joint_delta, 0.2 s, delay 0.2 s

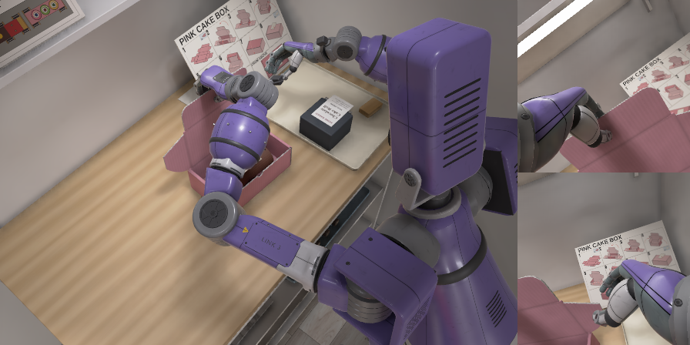R joints 83 52 -47 90 71 -48 62, 655 -203 225, 23 73 -64, 95 -30 0, 36, tips 15 21 124, 21 72 125, 4 72 125, -12 73 121. L joints 107 19 -68 89 28 -82 62, 667 11 288, 41 0 -91, -91 -1 -41, 5, tips 15 -35 124, 21 -55 126, 4 -55 125, -12 -58 121. Torso joints 450. Base. Camera -63 572 1178, 43 -42 -80, -72 -70 -2

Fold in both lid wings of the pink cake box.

Rt500500500i500500500m500500500r500500500 L473525478574405506552495t501492499i500507499m500504499r500511500
